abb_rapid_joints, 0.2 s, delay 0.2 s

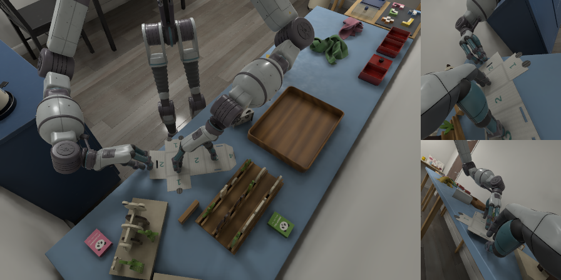R joints 33 37 -20 83 108 -71 -82, 634 -203 836, 8 54 -84, 13 83 54, 13, tips 21 41 153, 30 74 155, 6 75 155. L joints 61 34 -68 96 67 -49 -40, 655 -13 820, 24 -1 -97, -7 100 -3, 117, tips 22 11 151, 30 -122 156, 6 -130 155. Torso joints 534. Base. Camera 1099 -62 1631, -54 13 -83, 23 97 0
T_ROB_R: MoveAbsJ [32.6,36.7,-20.2,83.1,108.4,-71.0,-82.4], vmax, fine, tool0;
T_ROB_R: g_MoveTo 12.8;
T_ROB_R: Set_thumb [21.4,41.4,153.1];
T_ROB_R: Set_index [29.6,74.4,154.5];
T_ROB_R: Set_middle [5.9,74.8,154.5];
T_ROB_L: MoveAbsJ [60.9,34.2,-68.2,96.1,66.8,-49.1,-39.9], vmax, fine, tool0;
T_ROB_L: g_MoveTo 117.3;
T_ROB_L: Set_thumb [21.8,11.5,151.1];
T_ROB_L: Set_index [29.6,-122.1,155.6];
T_ROB_L: Set_middle [5.7,-130.3,154.6];
Set_torso [534.1];
Set_base [0.0,0.0,0.0];

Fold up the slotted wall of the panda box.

T_ROB_R: MoveAbsJ [32.6,36.8,-20.2,83.3,108.4,-71.0,-82.3], vmax, fine, tool0;
T_ROB_R: g_MoveTo 12.5;
T_ROB_R: Set_thumb [21.9,42.2,153.0];
T_ROB_R: Set_index [29.6,74.6,154.6];
T_ROB_R: Set_middle [5.9,75.0,154.6];
T_ROB_L: MoveAbsJ [61.6,35.6,-67.7,97.0,67.9,-50.3,-40.3], vmax, fine, tool0;
T_ROB_L: g_MoveTo 113.3;
T_ROB_L: Set_thumb [22.1,11.8,152.6];
T_ROB_L: Set_index [30.1,-115.8,156.6];
T_ROB_L: Set_middle [5.7,-130.3,154.7];
